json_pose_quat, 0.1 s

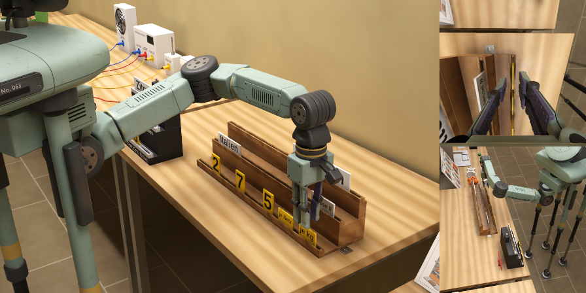R 441 -485 884, 0 0 -100, -92 40 0, 24. Base. Camera -468 -918 1523, 73 53 -43, 57 -82 -4
{"arm": {"position": [0.441, -0.485, 0.884], "rotation": [0.002, -0.548, 0.836, 0.001], "gripper": 0.024}, "base": [0.000, 0.000, 0.000]}

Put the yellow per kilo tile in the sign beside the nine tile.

{"arm": {"position": [0.441, -0.485, 0.878]}}
